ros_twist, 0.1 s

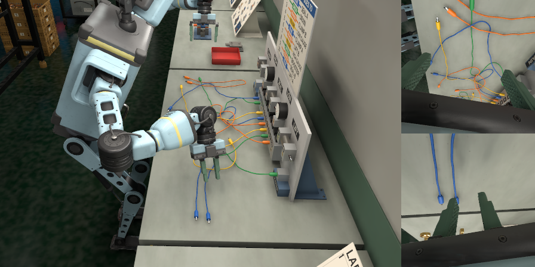R 442 -489 84, 16 -47 -87, 95 31 1, 31. L 414 328 240, -1 -35 -94, 100 -2 -1, 110. Base. Camera 387 -1339 912, 1 80 -60, 100 0 2

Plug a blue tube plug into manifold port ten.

right_twist: {linear: {x: -0.103, y: -0.194, z: -0.058}, angular: {x: -0.05, y: 0.09, z: -0.80}}
right_gripper: {position: 0.031}
left_twist: {linear: {x: 0.000, y: 0.000, z: 0.000}, angular: {x: 0.00, y: 0.00, z: 0.00}}
left_gripper: {position: 0.110}
cmd_vel: {linear: {x: 0.000, y: 0.000}, angular: {z: 0.00}}
